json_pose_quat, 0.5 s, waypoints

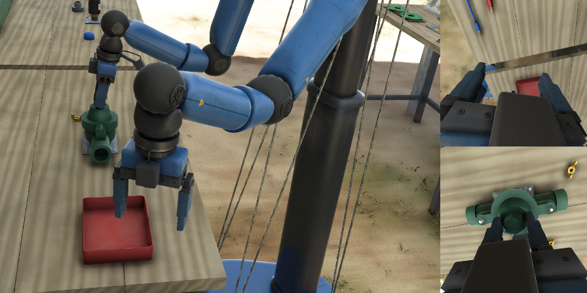R 506 -261 148, 19 -5 -98, -26 -97 0, 43. L 628 458 269, 3 1 -100, 78 -62 1, 94. Camera 910 1146 810, -44 -76 -48, -89 45 9
{"right": {"position": [0.506, -0.261, 0.148], "rotation": [0.012, 0.987, -0.130, 0.096], "gripper": 0.043}, "left": {"position": [0.628, 0.458, 0.269], "rotation": [0.000, 0.900, 0.435, 0.015], "gripper": 0.094}}

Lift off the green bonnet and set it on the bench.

{"right": {"position": [0.506, -0.261, 0.149], "rotation": [0.010, 0.986, -0.130, 0.100], "gripper": 0.024}}
